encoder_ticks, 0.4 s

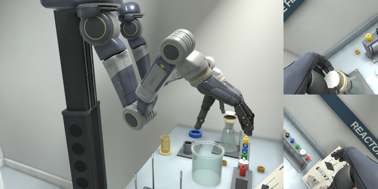R joints -2 24 36 118 7 -107 -32, 433 -325 310, 0 0 -100, 100 0 0, 96, tips 15 -12 123, 21 106 124, 4 106 125, -13 107 122, -28 104 102. L joints 5 21 -19 90 7 -72 0, 542 102 195, 0 0 -100, -96 27 0, 41, tips 14 -18 124, 21 -74 125, 4 -75 126, -12 -69 122, -28 -71 110. Torso joints 749. Base. Camera 337 -882 555, -19 94 -28, 98 19 -4
2021,2323,2461,3391,2124,835,1687,96,15,-12,123,21,106,124,4,106,125,-13,107,122,-28,104,102,2105,2285,1828,3074,2131,1224,2045,41,14,-18,124,21,-74,125,4,-75,126,-12,-69,122,-28,-71,110,749,0,0,2048

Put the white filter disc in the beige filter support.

2021,2323,2461,3391,2124,835,1686,96,15,-12,123,21,106,124,4,106,125,-13,107,122,-28,104,102,2103,2274,1826,3055,2126,1255,2045,27,14,-19,124,21,-73,125,4,-74,125,-12,-70,122,-28,-71,109,749,0,0,2048
